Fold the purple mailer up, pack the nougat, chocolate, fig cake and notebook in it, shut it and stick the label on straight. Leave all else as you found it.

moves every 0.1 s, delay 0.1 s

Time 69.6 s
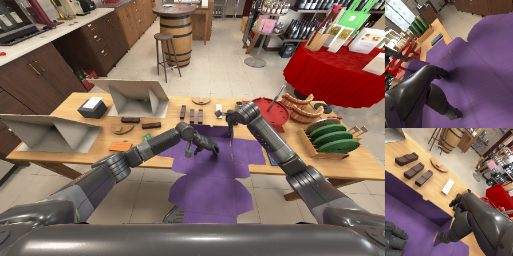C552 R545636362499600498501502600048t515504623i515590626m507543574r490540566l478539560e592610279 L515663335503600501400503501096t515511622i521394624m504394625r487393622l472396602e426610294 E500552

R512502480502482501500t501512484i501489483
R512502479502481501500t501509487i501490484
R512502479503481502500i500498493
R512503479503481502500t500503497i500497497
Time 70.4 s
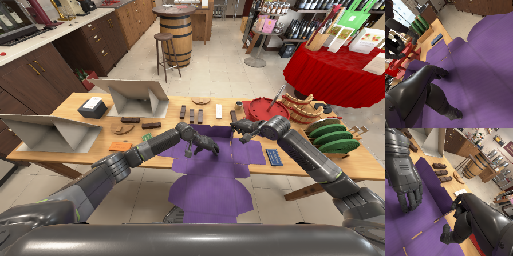C552 R554637345496600504451494587026t516519606i516576607m507543574r490540566l479539560e614600260 L514663335503600501400503501096t515511622i521394624m504394625r487393622l472396602e426610294 E500552

R512502480502481502500t500500501
R512502480503481501500t500499500
R511503479503481501500
R511504479502481501500
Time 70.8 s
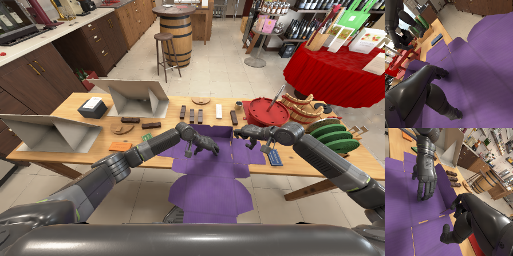C552 R559638336493599507430490570026t516518607i516575608m507543574r490540566l479539560e622590252 L514663335503600501400503501096t515511622i521394624m504394625r487393622l472396602e426610294 E500552

R510509479501481501500
R509515479501481501500
R507523478500481500500
R505528477499481499500
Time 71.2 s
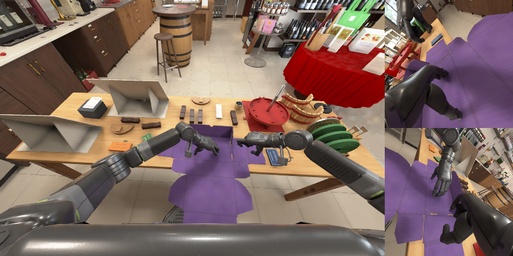C552 R562644327490599506414488550026t516518607i516575608m507543574r490540566l479539560e625586248 L514663335503600501400503501096t515511622i521394624m504394625r487393622l472396602e426610294 E500552

R504532477499481498500
R504532478499481498500
R503533479499482499500 Lm498499501
R503531483500486499500
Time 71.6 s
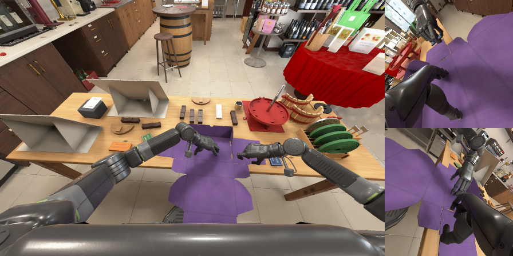C552 R564655319491600503405490529026t516518607i516575608m507543574r490540566l479539560e624588247 L514663335503600501400503501096t515511622i521394624m504394625r487393622l472396602e426610294 E500552

R502528490500491499500
R501523496
R499515500
R499509501
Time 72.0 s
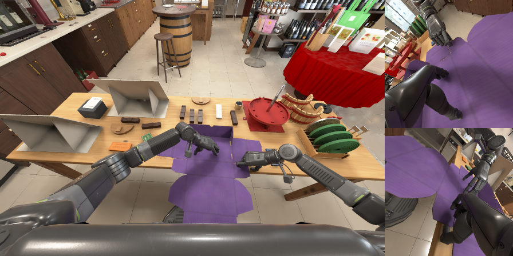C552 R565666315491600502402491518026t516518607i516575608m507543574r490540566l479539560e621594246 L514663335503600501400503501096t515511622i521394624m504394625r487393622l472396602e426610294 E500552

hold
R500502501
Lm499499501
hold
Lt506497501
hold
R498502501 Lt506497500
R495502501
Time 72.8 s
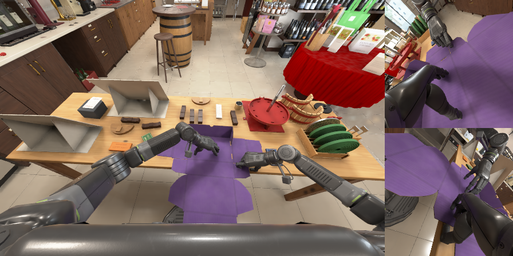C552 R565667315492600502402492518026t516519606i516575608m507543574r490540566l479539560e620595247 L514663335503600501400503500096t515511622i521394624m504394625r487393622l472396602e426610294 E500552

R492502501e499501504
R490502502 L498513498t505497501m499499501
R491501501500499502500t500501500 Lt504497501
R492501501500499505500 Lt504497501
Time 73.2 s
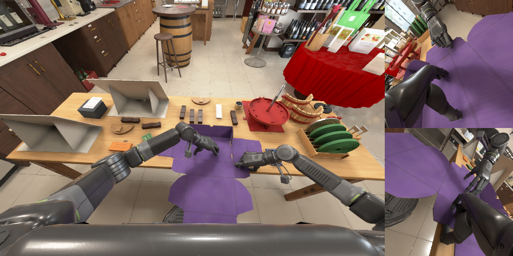C552 R563667315492600502402492518027t516517607i516575608m507543574r490540566l479539560e620594248 L514663335503600501400503500096t515511622i521394624m504393625r487393622l472396602e426610294 E500552

R493500500501500510500
R494499500502500514500t500504499
R494497500502500515500
R494493501501500512500t500505499 Lt503497501m499498501
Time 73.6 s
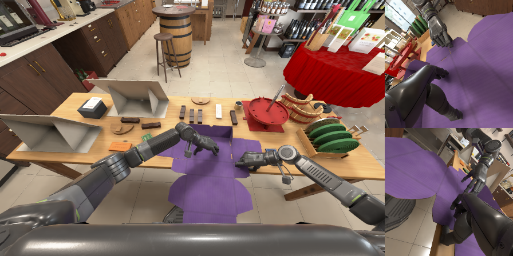C552 R562666315480598505404480517028t516516607i516575608m507543574r490540566l479539560e619596245 L514663335503600501400503500096t515512622i521394624m504394625r487393622l472396602e425610294 E500552

R491488501501500508500
R489481501t500506498 Lm499497501
R484475502t500508497
R478471503
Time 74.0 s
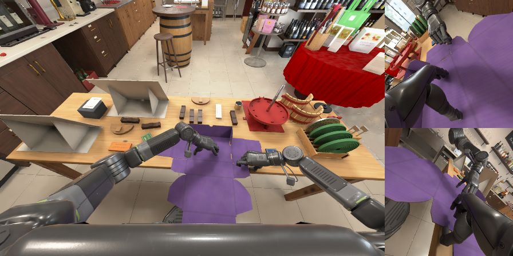C552 R561660315472596506406472517029t516515608i516575608m507543574r490540566l479539560e620594244 L514663335503600501400503500096t515512622i521394624m504395625r487393622l472396602e424610294 E500552

R470471504t500509497
R465476504t500508497 Lm499496501
R461486504
R459495504 Lm500495500
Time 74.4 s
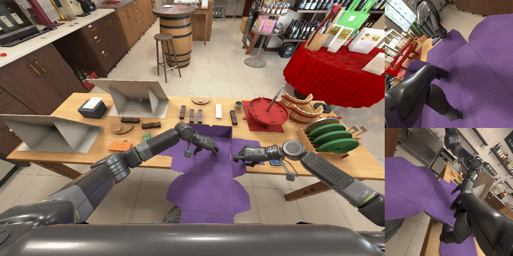C552 R552649316472596506406472517021t517523604i516575608m507543574r490540566l479539560e621593247 L514663336503600501400503500096t515512622i521394624m503395626r487393622l472396602e425610294 E500552

R461502505
R462509505t499498502
R466515504t499497502
R469520503t499497502
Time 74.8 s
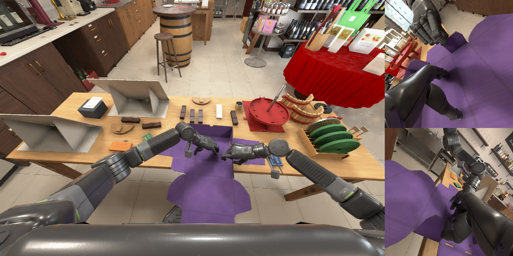C552 R537650317472596506406471517020t517524604i516575608m507543574r490540566l479539560e615601251 L514663335503600501400503500096t516511622i521394624m504394625r487393622l472396602e426610294 E500552

R478523503t499496502
R489523502t499495502
R498520501t499495502
R502518500
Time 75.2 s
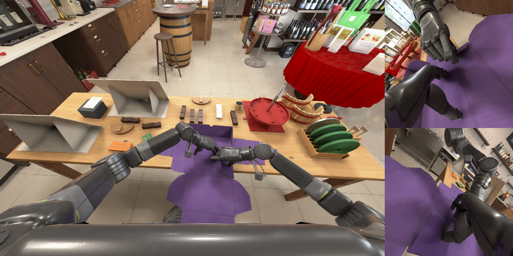C552 R530659318471596506406471517024t515520606i516575608m507543574r490540566l479539560e610607253 L514663335503600501400503500096t516511622i521394624m504394625r487393622l472396602e426610294 E500552

R502513500e498501500
R502507501t501499500
Lm500495501
hold
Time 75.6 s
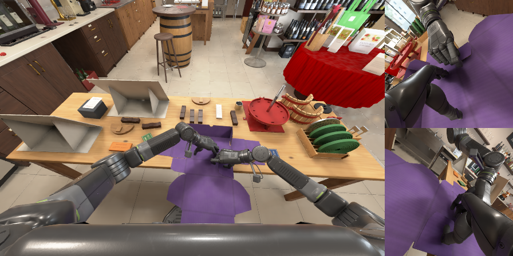C552 R530663318471596506406471517026t515518607i516575608m507543574r490540566l479539560e610607253 L514663335503600501400503500096t516511622i521394624m504394625r487393622l472396602e426610294 E500552

hold
Rt501499500 Lm500495500
Rt501498500i499501499 Lt502494502i500501500m500497500r500501500l500501500
R501498501t500491506i499507505 L499507497t500485503i500506501m500505500r500507500l500505503
R503491500t499484514i499512514 L499497497t500480502i500511501m500511500r500512500l500508504
R507479500t498479516i499512516 L500478497t500482502i500514501r500512500
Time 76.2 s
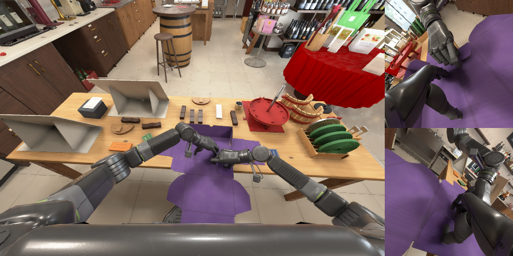C552 R530663318471596506406471517028t516517607i516577609m507543574r490540566l479539560e610607253 L514663335503600501400503500096t515511623i521397625m503394625r488396622l472397603e426610294 E500552

R512469499t498475511i500514511 L500458499t500486500i500512500m500512500r500512500l501507503
R516460500499501500500t499476501i500515503 L497448504500498500500t500497500i500511500m500512500r500512500l500507503
R518454502499501498500t501488499i501513499 L492452507500495501500t500497500i500504500m500512500r500505500l500510502
R517460511498503494500t501496499 L485464516499490501500t500498500i500504500m500505500r500505500
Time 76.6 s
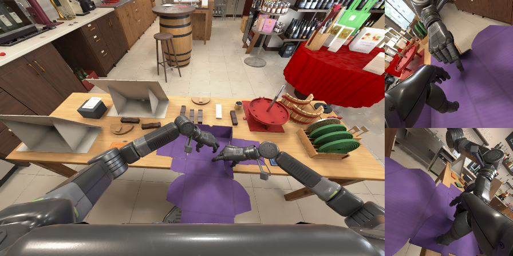C552 R535649318472596505406471518069t514488623i515601625m507543574r490540566l479539560e617598252 L513647335501600500400501498063t515492624i521415625m504412625r488414622l472408608e422605297 E500552

R515471521497506490500t501501501i500503499 L477477525499485502500i500501500l500504500
R513483530496509486500 L473488532499481503500t501482498i500511499m500504499r500502500
R512489534496510484500 L471492535499480503500t500499500i500501500m500501500
R510492530496508486500 L471493535499479503500i500499500m500502500
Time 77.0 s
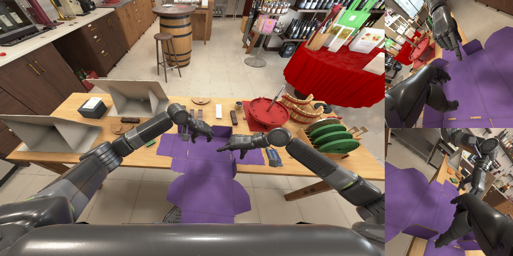C552 R542639327487599503405487527072t515488623i515606624m507543574r490540566l479539560e617594261 L504639345498600499403497476047t516481624i521422625m504417625r488417622l472415609e418601299 E500552

R507494522497506490500 L470493534499479503500
R504497512499504494500 L471491534500480503500
R501498504500502497500 L471491534500480503500i500499500
L475493528500483503500
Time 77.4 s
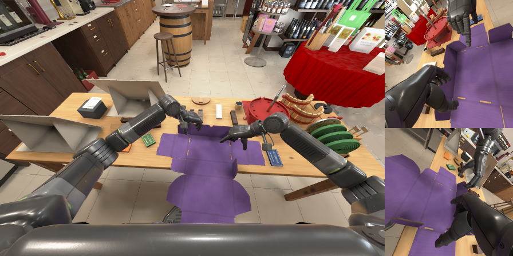C552 R546638334499600500406499535072t515488623i515606624m507543574r490540566l479539560e615594266 L494636357495600496412494453055t515488624i521418625m504418625r488417622l472415609e415598300 E500552

L480494522500486502500m500499500
L488497513500492501500
L494498505
hold
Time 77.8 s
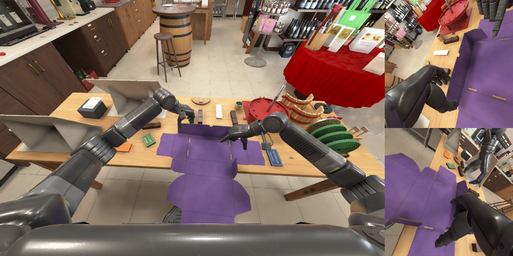C552 R546638334500600500406500535072t515488623i515606624m507543574r490540566l479539560e615594267 L486635367493600494423491437056t515488624i521418625m504417625r488417622l472415609e415596302 E500552

hold
hold
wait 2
R499498498
R498498497 L500500499
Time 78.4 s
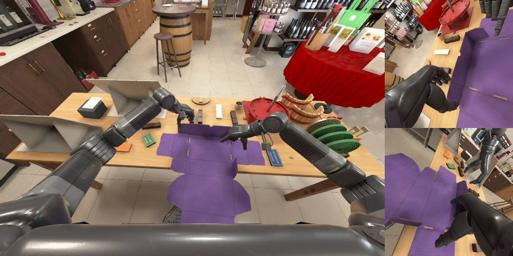C552 R546637334500600500406500535072t515488623i515606624m507543574r490540566l479539560e615594266 L486634367493600495423491437056t515488624i521418625m504417625r488417622l472415609e415596302 E500552

hold
hold
hold
R485502501500496500500 L497500502500494500500
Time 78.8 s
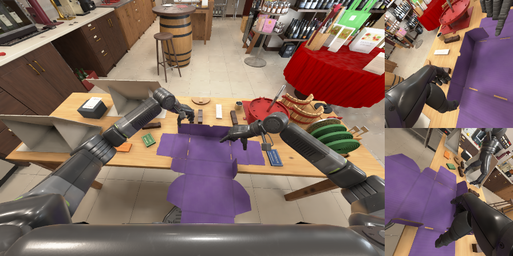C552 R545637334500600500406500535072t515488623i515606624m507543574r490540566l479539560e615594266 L486635367493600495423491437056t515488624i521418625m504417625r488417622l472415609e415596302 E500552

R470506502500492500500 L496501506499489500500
R458512504500489500500 L494502510498484500500
R457517504500489499500 L493502512498481500500
R469527502500492499500 L493502513498480501500
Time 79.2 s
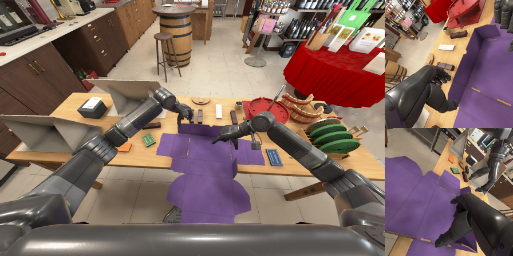C552 R534641335500600500403500524072t515488623i515606624m507543574r490540566l479539560e609598272 L485636370494599492434490425056t515488624i521418625m504417625r488417622l472415609e416596302 E500552

R485535500 L493502512498479501500
R497541498 L493502512498479501500
R500538498501500501500 L494502512498479500500
R501529499 L493503513498479500500
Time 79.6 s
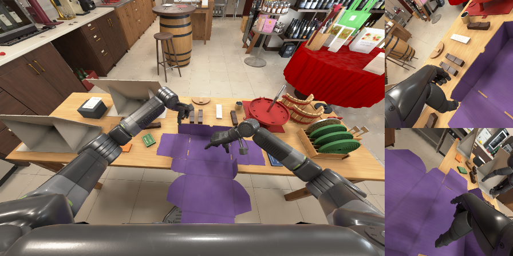C552 R528657335500600499402501519072t515488623i515606624m507543574r490540566l479539560e600606274 L482637376497599486462486409056t515488624i521418625m504417625r488417622l472415609e420596303 E500552

R500519500 L493503514498479500500
R499512500 L493503513498480501500e511494507
R499511499 L493502513498480501500
R499508499 L492503513498479501500
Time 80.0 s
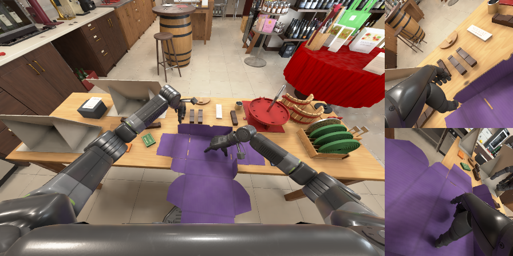C552 R528663336500600500402500519073t515486623i515606624m507543574r490540566l479539560e599608273 L479638381500598483490483402056t515488624i521418625m504417625r488417622l472415609e425594306 E500552

R500508498 L493503513498479500500
Rt500502501 L493504513498480500500
R501508498t500503501 L493503513498480501500
L492503514498479501500
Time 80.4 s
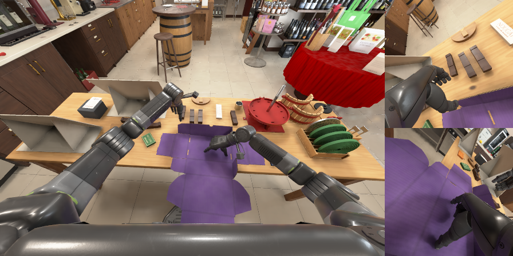C552 R528663336500600501402499519073t515486622i515605624m507543574r490540566l479539560e599608274 L477640387505598480518480404056t515488624i521418625m504417625r488417622l472415609e432592309 E500552

Rt500504501 L493503513498479501500
Ri501500500 L494505512498480500500
L494507511498482500500
Rt500504502i501501500 L495519505498488500500
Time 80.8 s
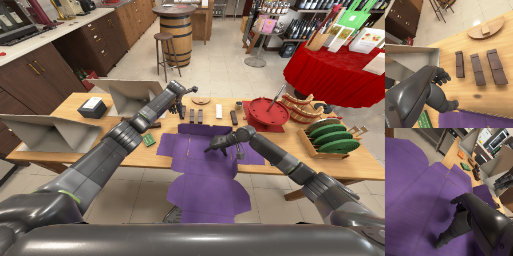C552 R528663336500600501402499519073t515486622i515605624m507543574r490540566l479539560e599608274 L475642391510597480541477412056t515488624i521418625m504417625r488417622l472415609e438589311 E500552

R501508498t499504502 L496529499499494501500
Rt499505502 L498536493
L498532491
L498521485
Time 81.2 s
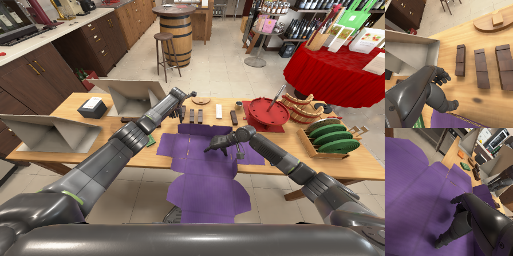C552 R528663337500600501402500520073t516486623i516606624m507543574r490540566l479539560e599608274 L474655390511597479548476416056t515488624i521418625m504417625r488417622l472415609e444591309 E500552

Rt499506501 L497509480
L496502476
L496500474e473517487
Rt498506502i499499500 L498500474500501500500t500501500
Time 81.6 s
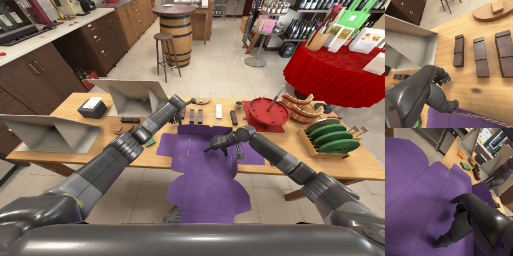C552 R528663337500600501402500520073t516487622i516606623m507543574r490540566l479539560e599608274 L473657383511597479548477416056t515488624i521418625m504417625r488417622l472415609e437598306 E500552

Rt498506502 L500500475500502500500
L504499476501504500500
Rt499507502 L509499478503507501500
L515499481506510503500t499502500
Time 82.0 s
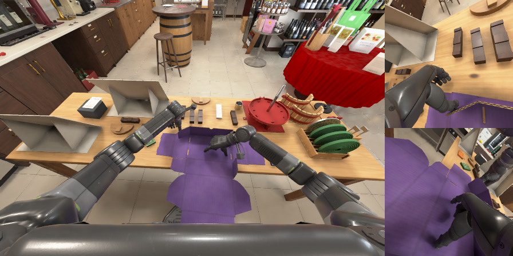C552 R528663336500600501402500519073t515486623i515606623m507543574r490540566l479539560e599608274 L473657373510598481545478414056t516488624i521418625m504417625r488417622l472415609e429603301 E500552

L520499485508512504500
Rt499508502 L523499489509512503500t499502500
Ri500498501 L523500492509512503500
L519500495507510502500
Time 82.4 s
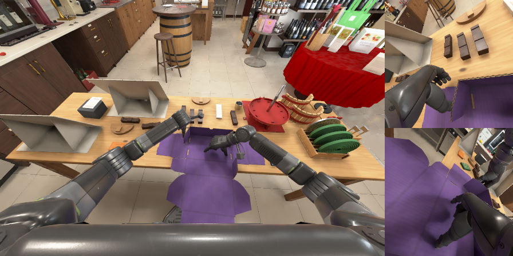C552 R528663337500600501402500520073t515487623i515607623m507543574r490540566l479539560e599608274 L481657368503600491532490406056t514489624i521418625m504417625r488417622l472415609e427607297 E500552

Ri501497501 L514499498505508502500
Rt499508503 L507499500503504501500
hold
L500500500t501501500
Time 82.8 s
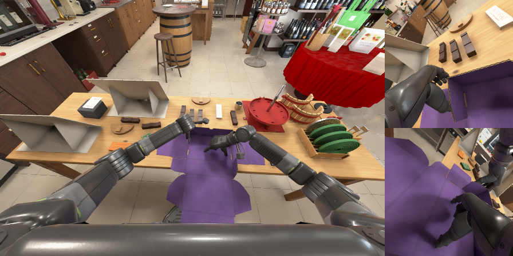C552 R528663337500600501402500520073t515487623i515606623m507543574r490540566l479539560e599608274 L486656367500600497523497403057t514489624i521418625m504417625r488417622l472415609e428608296 E500552

Rt499509503i500497501
Ri500495501
Ri500494502 Lt501500500
Ri501493502
Ri501491503 L500500502
Ri501490503
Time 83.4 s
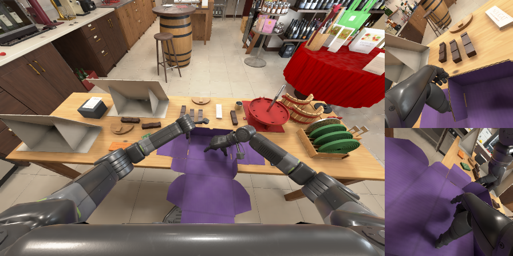C552 R528663337500600501402500520073t515487623i515606623m507543574r490540566l479539560e599608274 L486657367500600497523497403057t515489624i521418625m504417625r488417622l472415609e428608296 E500552

Rt499510503i501489503
Ri501488503
Ri501487503
Rt499511503i501487503
Ri501487503
Rt499512503 L501500500500501500500t500495500i500505500m500505500r500505500l500506500
L504500500500502500500
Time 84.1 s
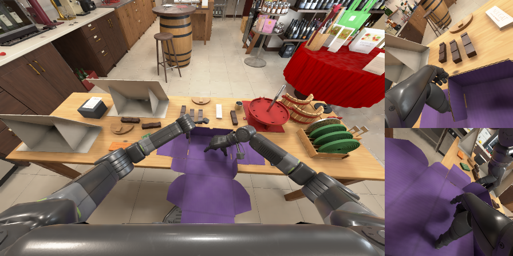C552 R528663337499600501402499520073t515486622i515604624m507543574r490540566l479539560e599608274 L486657367500600497523497403055t515488624i521419625m504418625r488418622l472416609e428608296 E500552

L507500499500503500500t500495500i500505500m500505500r500505500l500506500
Rt500513503 L509500498500504500500t500496500i500505500m500505500r500505500l500506500
L510500498500505500500t500496500i500505500m500505500r500505500l500506500
Rt499514504 L511500498500506500500t501496500i500505500m500505500r500505500l500506500e503497503
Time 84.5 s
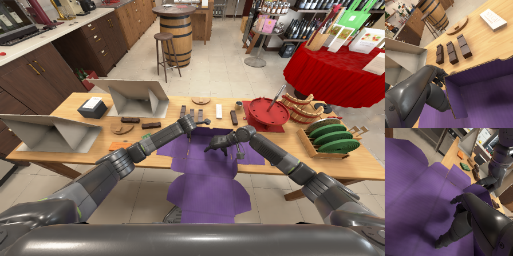C552 R528663337499600501402499520073t515486622i515604624m507543574r490540566l479539560e599608274 L489657366500600497518497402041t514482624i521426625m504425625r488425622l472425609e429608296 E500552

L512500498500506500500t501496500i500505500m500505500r500505500l500505500e503496504
L512500498500506501500t501496500i500505500m500505500r500505500l500505500
Rt499514504 L511500499500506500500t500496500i500502500m500505500r500505500l500505500
L511499499500507500500t501496500i500500499m500505500r500505500l500505500
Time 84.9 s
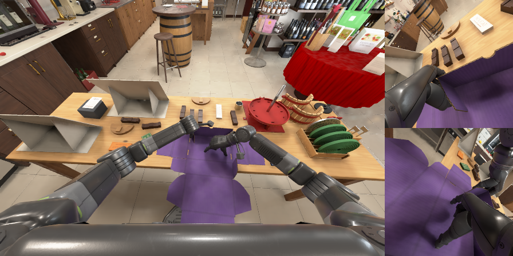C552 R528663337499600501402499520072t515487623i515604624m507543574r490540566l479539560e599608274 L494657366499600497510497401032t514478624i521429626m504431625r488430622l472431609e430607297 E500552

Rt499514504 L512499500500507500500t501496500m501500500r500505500l500505500
L514499500500507499500t501495500m501500499r500505500l500505500
Rt499515504 L514499500500506499500t501495500i500499501r500505500l500505500
L510499501500506500500t502497499i500500501m500504499r500499500l500496500
